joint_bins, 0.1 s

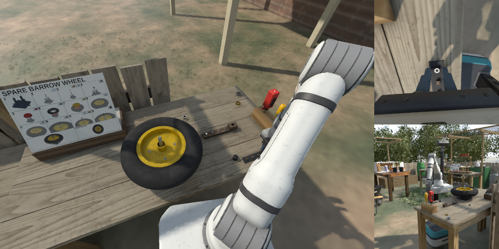R joints 44 41 117 0 23 34, 399 -322 28, 0 0 -100, -97 -22 0, 24. Torso joints 528. Base. Head -7 49. Camera 2 140 757, 65 -8 -75, -13 -99 0

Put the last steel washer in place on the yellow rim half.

128 129 127 128 128 128 56 128 128 128 128 128 128
